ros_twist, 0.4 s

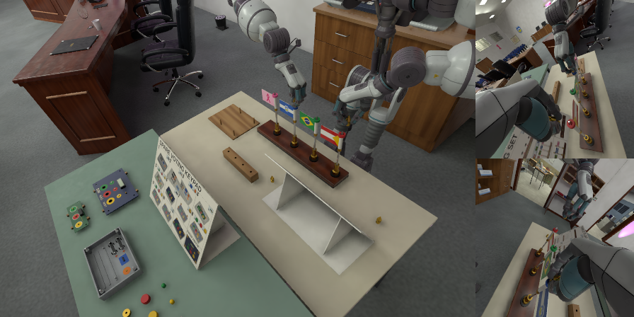R 428 -67 296, 1 0 -100, 26 97 0, 4, tips 22 44 152, 34 66 153, 8 71 154. L 440 206 358, 1 -1 -100, -50 87 -1, 2, tips 21 -46 152, 34 -67 154, 9 -71 154. Base. Camera 1125 620 1017, -32 -60 -73, -79 60 -14

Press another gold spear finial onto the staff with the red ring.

right_twist: {linear: {x: 0.000, y: 0.000, z: 0.000}, angular: {x: 0.00, y: 0.00, z: 0.00}}
right_gripper: {position: 0.022}
right_thumb: {thumb_x: -0.001, thumb_y: -0.027, thumb_z: 0.001}
right_index: {index_x: 0.002, index_y: 0.035, index_z: 0.002}
right_middle: {middle_x: 0.000, middle_y: 0.027, middle_z: 0.001}
left_twist: {linear: {x: 0.016, y: -0.021, z: -0.063}, angular: {x: 0.00, y: 0.00, z: 0.00}}
left_gripper: {position: 0.000}
left_thumb: {thumb_x: 0.001, thumb_y: -0.012, thumb_z: -0.004}
left_index: {index_x: 0.001, index_y: 0.002, index_z: 0.001}
left_middle: {middle_x: 0.001, middle_y: 0.002, middle_z: -0.001}
cmd_vel: {linear: {x: 0.000, y: 0.000}, angular: {z: 0.000}}
